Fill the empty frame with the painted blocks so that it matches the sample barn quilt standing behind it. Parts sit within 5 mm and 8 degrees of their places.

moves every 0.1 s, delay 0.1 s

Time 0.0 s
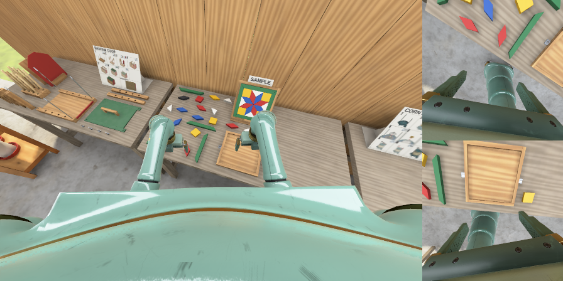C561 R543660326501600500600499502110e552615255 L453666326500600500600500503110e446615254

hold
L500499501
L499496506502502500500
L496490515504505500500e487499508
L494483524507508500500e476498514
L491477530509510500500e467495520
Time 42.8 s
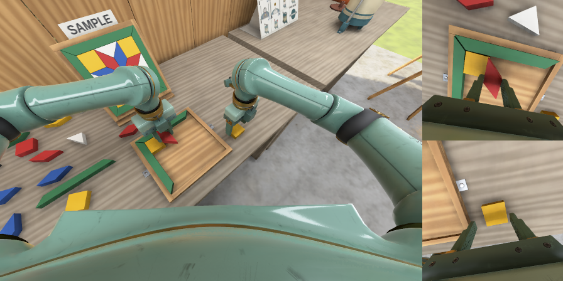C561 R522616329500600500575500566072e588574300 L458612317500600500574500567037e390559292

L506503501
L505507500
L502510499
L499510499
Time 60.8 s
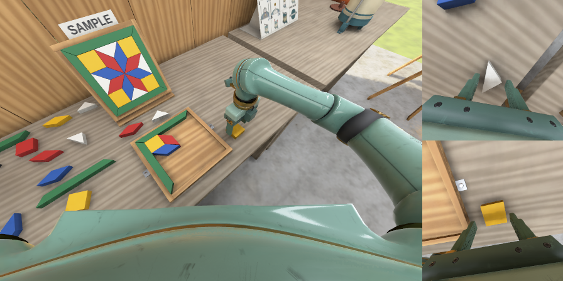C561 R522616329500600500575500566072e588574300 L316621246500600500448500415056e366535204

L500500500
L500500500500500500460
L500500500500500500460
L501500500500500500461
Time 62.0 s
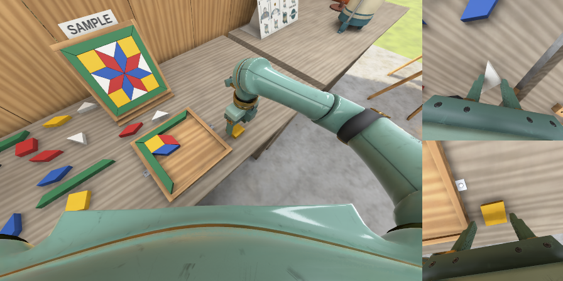C561 R522616329500600500575500566072e588574300 L324611251499600500454500411037e369530199

L550494527500487499500
L551496528500487499500e500491503
L552497528500487499500e498494506
L551497528500487499500e496495511
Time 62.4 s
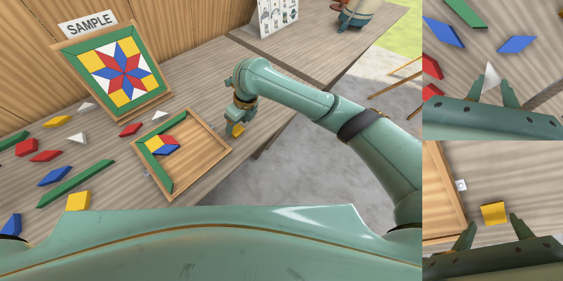C561 R522616329500600500575500566072e588574300 L345609262499600500472500404037e369525200

L551497528500487499500e494496515
L551498529500487499500e492499519
L551498528500487499500e491502522
L551498528500487499500e490506527
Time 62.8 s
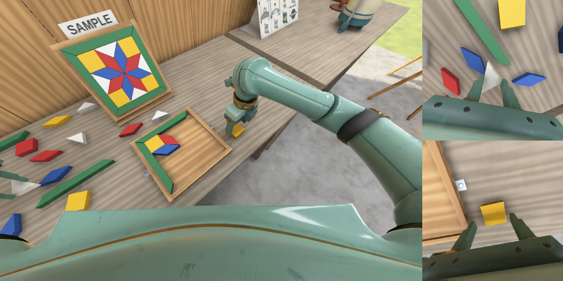C561 R522616329500600500575500566072e588574300 L366608274500600500490500400037e366524208

L551498528500487500500e489511531
L550499528500487500500
L550500527500487499500
L550500527500487499500
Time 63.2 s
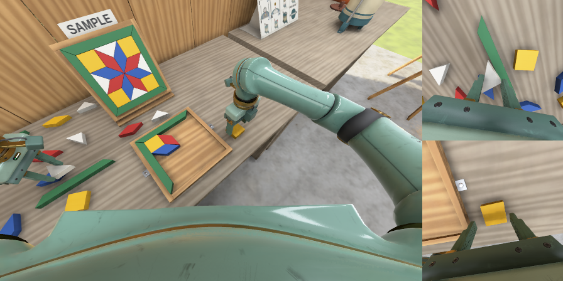C561 R522616329500600500575500566072e588574300 L387608286500600500509500400037e361530223

L551500528501487500500
L551501528501487500500
L550501528500486500500
L550501528500486500500e511532558
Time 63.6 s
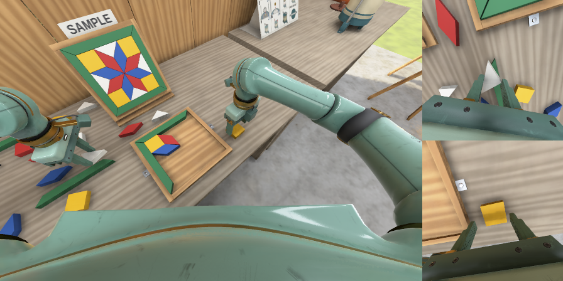C561 R522616329500600500575500566072e588574300 L408608298500600500528500404037e361544244

L550501528501487500500
L550502527501487500500
L550503527500487500500
L550503528500487500500
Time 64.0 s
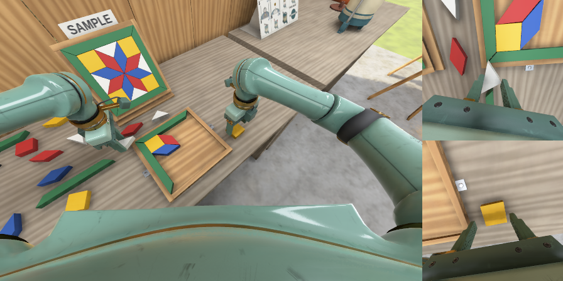C561 R522616329500600500575500566072e588574300 L429610310500600500545500411037e370555269

L550503528501487500500
L549503526501487499500
L544503523501488499500
L537503520501490499500
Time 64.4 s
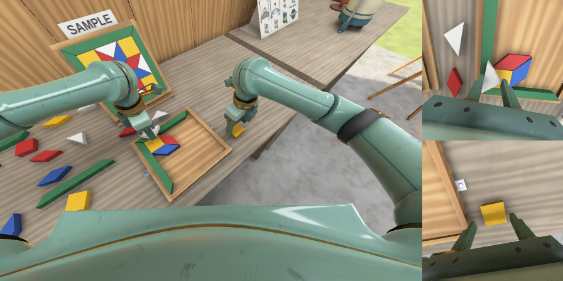C561 R522616329500600500575500566072e588574300 L449611321500600500561500421037e385559288

L526503514501493500500
L516501509500496500500
L507500504500498499500
hold
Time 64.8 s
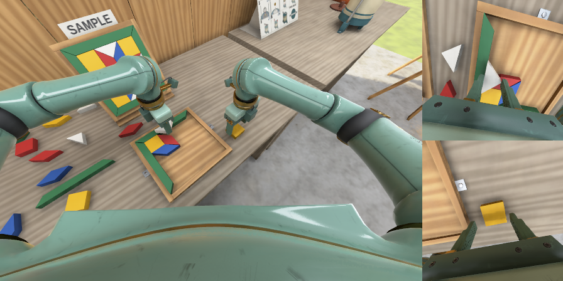C561 R522616329500600500575500566072e588574300 L457612325500600500566500425037e393559294

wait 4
L500500499
hold
L500500499
hold
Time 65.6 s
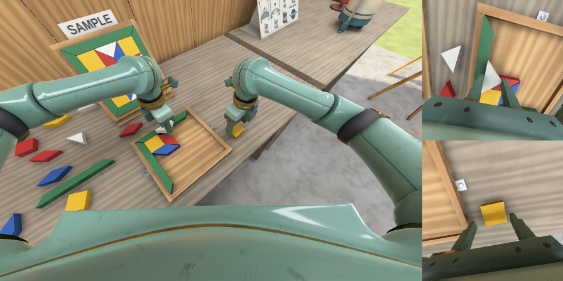C561 R522616329500600500575500566072e588574300 L457612325500600500566500425037e392559294

hold
L502502499
L504504499
L503507500
L501509500
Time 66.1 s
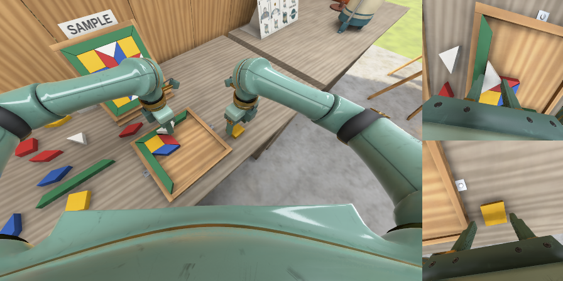C561 R522616329500600500575500566072e588574300 L458614325500600500566500425037e393560294

L498510499
L497508498
L497506498
hold
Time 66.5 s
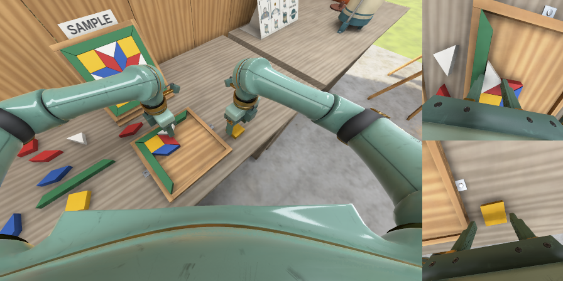C561 R522616329500600500575500566072e588574300 L457618325500600500566500425037e393563293

hold
L500500499
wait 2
L500499500500500500510
hold
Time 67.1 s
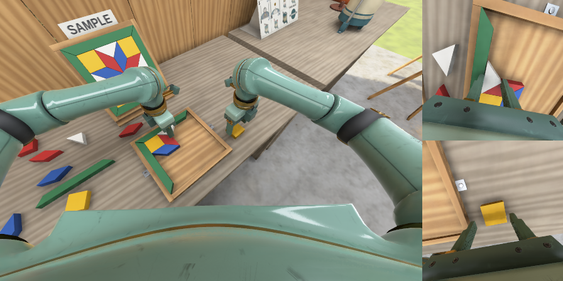C561 R522616329500600500575500566072e588574300 L457618325500600500566500425047e392563293

L500498500
L500489499
L498480498500500500509
L488481494500502500500
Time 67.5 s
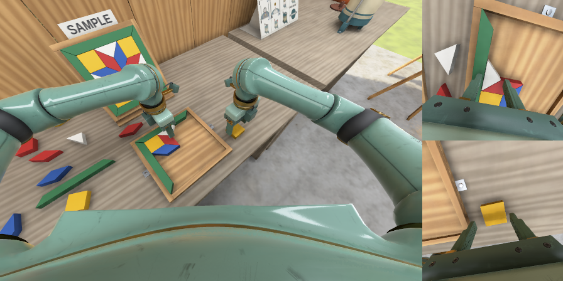C561 R522616329500600500575500566072e588574300 L457614325500600500566500425056e392560293

L475488489500503500500
L462491483500504500500
L454491479500505500500
L451492477500506501500
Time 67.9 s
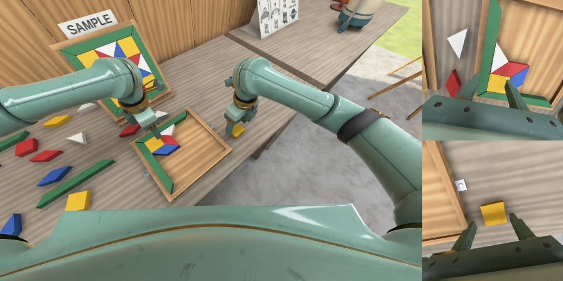C561 R522616329500600500575500566072e588574300 L443609318501600501562500421056e380556283

L450493477499506501500
L449495477499505500500
L448497476499505500500
L448499476500506500500
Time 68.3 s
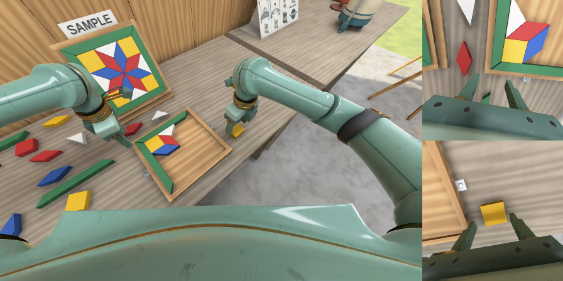C561 R522616329500600500575500566072e588574300 L422607309501600501555500417056e366550262

L449500477500506501500
L450502477499506501500
L450504477499505500500
L449506477500505500500
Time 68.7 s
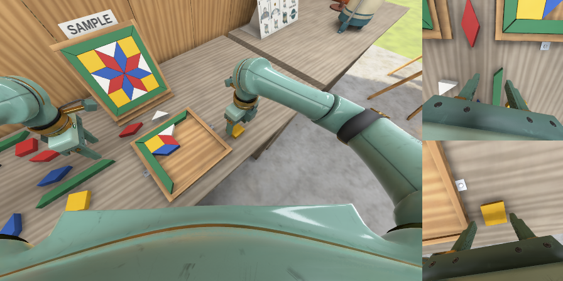C561 R522616329500600500575500566072e588574300 L400608299500600500548500412056e360541240

L449507477500506500500
L450509477500506500500
L452511478500505500500
L457511480500505501500
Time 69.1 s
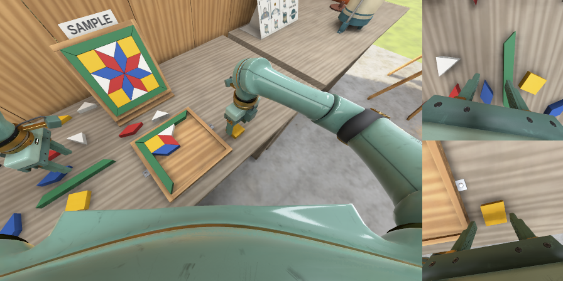C561 R522616329500600500575500566072e588574300 L379612290501600500541500409056e361531225

L464509483500504501500
L475507488500503500500
L484504493500502500500
L492502496
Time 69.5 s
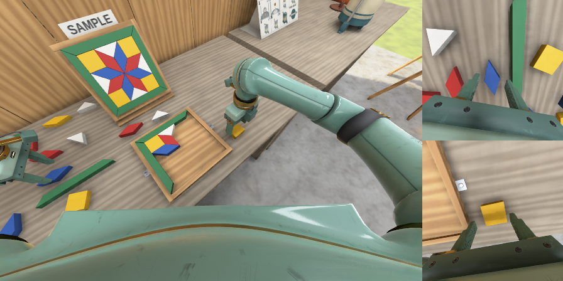C561 R522616329500600500575500566072e588574300 L368615285501600500536500407056e362528220

hold
hold
hold
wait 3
L501500501
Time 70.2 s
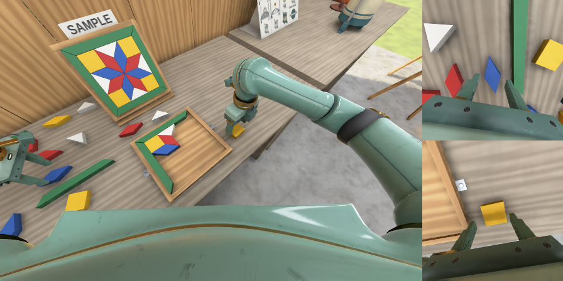C561 R522616329500600500575500566072e588574300 L367615284500600500536500407056e362528219

hold
hold
hold
L500505499
L499512499
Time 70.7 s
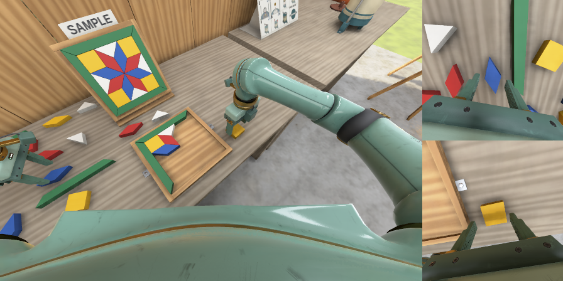C561 R522616329500600500575500566072e588574300 L367616284500600500536500407056e362528220

L499514499
L500511499
L501506500
hold
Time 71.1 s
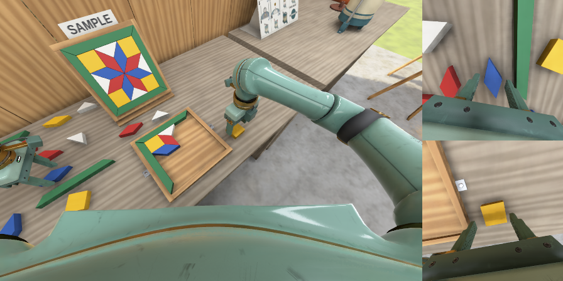C561 R522616329500600500575500566072e588574300 L367621284500600500536500407056e361530222

hold
L500500499500500500460
L500500499500500500460
L500500500500500500460
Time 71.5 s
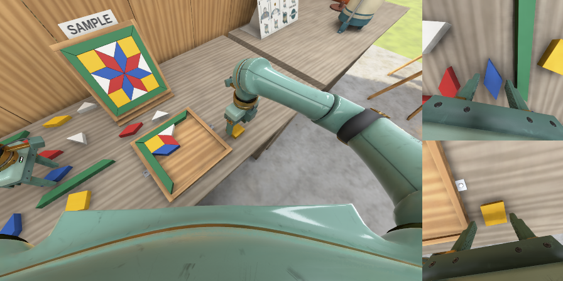C561 R522616329500600500575500566072e588574300 L367621284500600500536500407038e361530222

L500499500500500500490
L500497500500500500490
L500488499500500500490
L502478500e502497490
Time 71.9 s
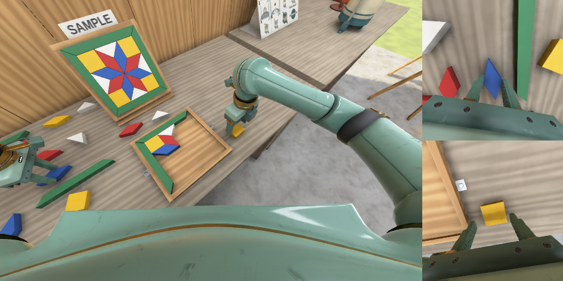C561 R522616329500600500575500566072e588574300 L367619284500600500536500407037e362529221

L511476504500497500500
L522481508500493500500
L534487513500488500500
L544490517500485500500
